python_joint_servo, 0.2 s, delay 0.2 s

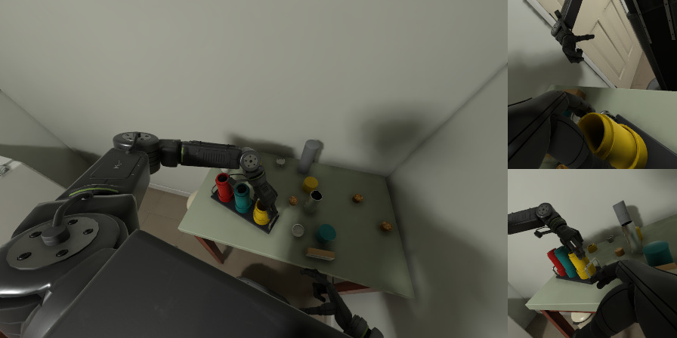R joints -50 13 5 124 93 -56 -20, 198 -85 103, -17 92 -34, 98 18 0, 76, tips 13 -5 105, 20 83 105, 5 84 105, -9 34 55, -18 33 50. L joints 63 46 -91 102 103 -58 -72, 389 106 100, 1 1 -100, 45 89 1, 72, tips 12 3 105, 20 -82 105, 5 -82 106, -8 -34 53, -18 -33 48. Torso joints 872. Base. Head 23 52. Camera 121 30 676, 57 24 -78, 39 -92 0
right.servo_j([-0.872, 0.219, 0.083, 2.169, 1.626, -0.978, -0.357])
right.gripper.move(0.076)
right.move_thumb(0.013, -0.005, 0.105)
right.move_index(0.020, 0.083, 0.105)
right.move_middle(0.005, 0.084, 0.105)
right.move_ring(-0.009, 0.034, 0.055)
right.move_little(-0.018, 0.033, 0.050)
left.servo_j([1.108, 0.805, -1.595, 1.787, 1.797, -1.011, -1.261])
left.gripper.move(0.072)
left.move_thumb(0.012, 0.003, 0.105)
left.move_index(0.020, -0.082, 0.105)
left.move_middle(0.005, -0.082, 0.106)
left.move_ring(-0.008, -0.034, 0.053)
left.move_little(-0.018, -0.033, 0.048)
torso.move(0.872)
base.move(0.000, 0.000, 0.000)
head.move(0.400, 0.900)

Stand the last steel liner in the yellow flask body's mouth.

right.servo_j([-0.871, 0.219, 0.084, 2.168, 1.627, -0.979, -0.357])
right.move_thumb(0.013, -0.005, 0.104)
right.move_little(-0.018, 0.033, 0.049)
left.servo_j([1.205, 0.698, -1.583, 1.753, 1.800, -0.996, -1.055])
left.gripper.move(0.064)
left.move_thumb(0.012, -0.001, 0.105)
left.move_index(0.020, -0.077, 0.105)
left.move_middle(0.005, -0.077, 0.106)
left.move_ring(-0.008, -0.034, 0.056)
left.move_little(-0.017, -0.033, 0.049)
